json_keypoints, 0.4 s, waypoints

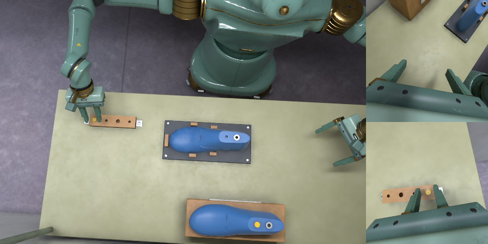R 546 -517 48, 52 8 -85, 16 -99 0, 32. L 563 241 118, 26 -43 -87, -86 -51 -1, 100. Base. Camera 747 -176 1114, -20 -3 -98, -12 99 -1
{"right": {"points": [483.9, -527.3, 150.5, 541.5, -491.5, 48.1, 549.9, -542.8, 48.2]}, "left": {"points": [532.0, 292.3, 222.1, 511.5, 210.7, 117.7, 614.5, 271.7, 118.5]}, "base": [0.0, 0.0, 0.000]}

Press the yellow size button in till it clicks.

{"right": {"points": [484.2, -527.6, 140.7, 542.1, -491.5, 38.6, 550.4, -542.9, 38.4]}, "left": {"points": [532.6, 293.3, 221.8, 511.8, 211.4, 117.7, 615.2, 271.8, 118.3]}, "base": [0.3, 0.3, 0.000]}
